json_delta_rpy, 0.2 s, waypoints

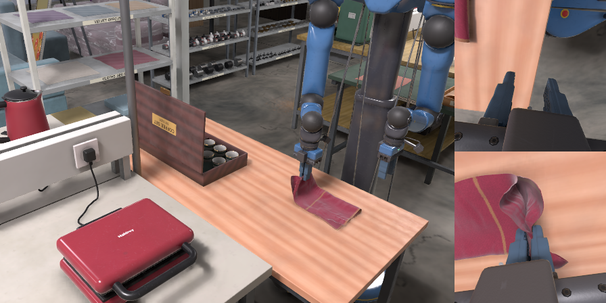R 419 -62 85, 0 0 -100, -18 -98 0, 8. L 274 189 123, 0 1 -100, -98 20 0, 39. Base. Camera 1724 462 927, -73 -49 -48, -57 82 3

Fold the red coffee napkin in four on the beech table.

{"right": {"position": {"x": 9.5, "y": 50.7, "z": 40.0}, "rotation": {"roll": 1.8, "pitch": -2.1, "yaw": -0.1}, "grip": 0.05}, "left": {"position": {"x": 0.5, "y": 0.3, "z": -0.7}, "rotation": {"roll": -0.2, "pitch": -0.2, "yaw": 0.1}}, "base": {"forward": -0.1, "left": -0.2, "turn_left": 0.0}}
